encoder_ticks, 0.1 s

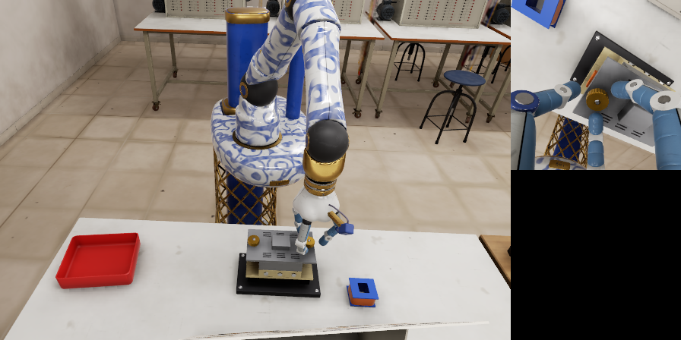R joints -20 32 -23 100 15 53 93, 528 27 130, -1 0 -100, -21 -98 0, 39, tips 0 -27 146, 24 14 146, -24 14 146. Torso joints 574. Base. Camera 1026 -203 703, -79 16 -59, 18 98 3
1816,2407,1787,3182,2221,2646,3106,39,0,-27,146,24,14,146,-24,14,146,574,0,0,2048

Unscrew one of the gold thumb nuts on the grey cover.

1755,2419,1707,3184,2272,2653,3403,38,0,-27,147,23,14,146,-23,14,146,574,0,0,2048
